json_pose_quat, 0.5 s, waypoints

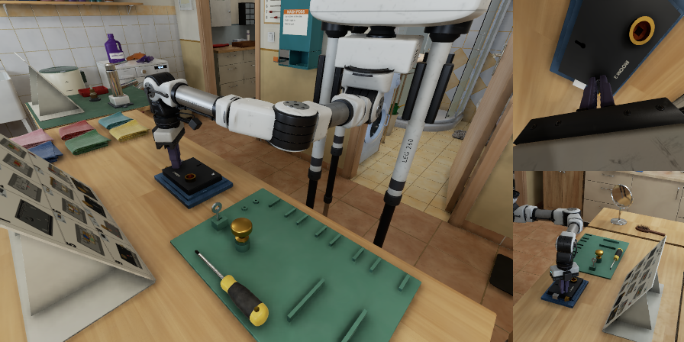R 630 -411 52, 0 0 -100, 86 52 0, 8. Base. Camera 1050 165 435, -70 -48 -52, -56 83 -1
{"arm": {"position": [0.630, -0.411, 0.052], "rotation": [0.002, -0.491, -0.871, 0.000], "gripper": 0.008}, "base": [0.000, 0.000, 0.000]}

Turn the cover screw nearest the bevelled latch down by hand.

{"arm": {"position": [0.630, -0.410, 0.052], "gripper": 0.023}}
